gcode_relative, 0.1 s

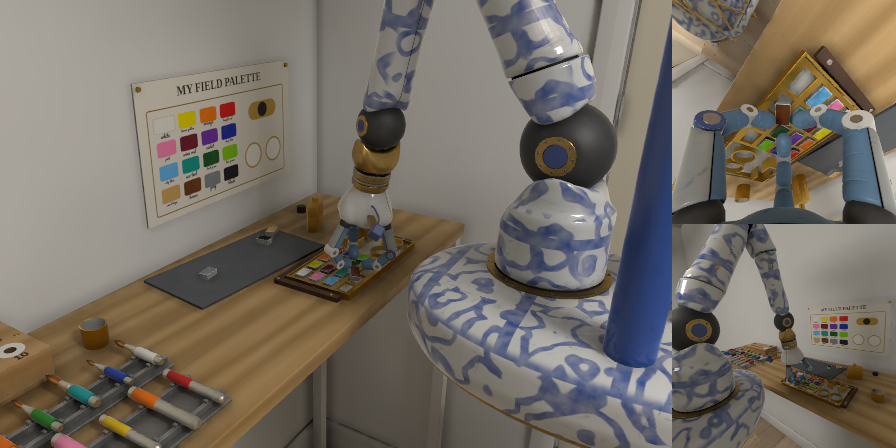R 379 -38 32, 17 -3 -98, 97 18 17, 22, tips 0 -19 132, 17 10 133, -17 9 133. Base. Camera -77 761 474, 49 -79 -37, -85 -53 1

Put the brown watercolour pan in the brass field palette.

G91 G1 X0.0 Y-0.2 Z-3.3 A0.2 B0.1 C-0.2 S26.3
M100 (thumb) 0.0 -1.7 -0.6
M100 (index) 1.6 0.8 -0.2
M100 (middle) -1.8 0.8 -0.1
